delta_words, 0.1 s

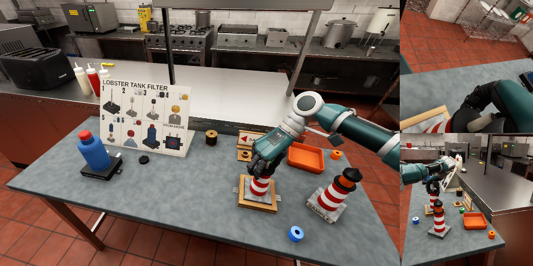R 200 442 346, -2 100 -1, -91 -2 -41, 53, tips 15 13 124, 24 81 125, 6 81 125, -10 40 66, -21 39 60. Base. Camera 1396, 0 64 77, 100 0 0

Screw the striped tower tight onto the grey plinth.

R right 1 down 1 ccw 12 open 1t500499500i500500500r500500500l500500500 B500500500
